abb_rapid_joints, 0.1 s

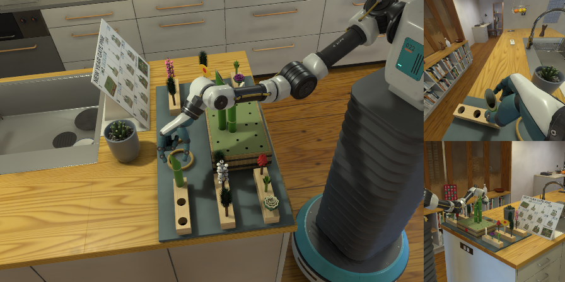R joints 59 5 48 16 -57 38, 767 -222 176, 31 56 -77, 87 -49 0, 28, tips 15 17 124, 15 76 125, 7 43 74, -10 40 66, -22 39 59. Torso joints 448. Base. Camera 1011 492 1054, -32 -60 -74, -85 52 -6
MoveAbsJ [58.8,4.7,48.5,16.0,-56.6,37.6], vmax, fine, tool0;
g_MoveTo 27.5;
Set_thumb [14.7,17.2,124.3];
Set_index [14.8,76.2,125.2];
Set_middle [6.5,43.2,74.0];
Set_ring [-9.8,39.9,66.0];
Set_little [-21.5,39.4,59.1];
Set_torso [447.9];
Set_base [0.0,0.0,0.0];

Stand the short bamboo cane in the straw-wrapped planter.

MoveAbsJ [58.0,4.5,47.3,15.8,-54.6,37.7], vmax, fine, tool0;
g_MoveTo 27.7;
Set_thumb [14.8,17.0,124.3];
Set_index [14.4,76.3,125.2];
Set_middle [6.5,43.2,74.1];
Set_ring [-9.8,39.8,66.1];
Set_little [-21.4,39.4,58.4];
Set_base [-0.1,-0.1,0.0];
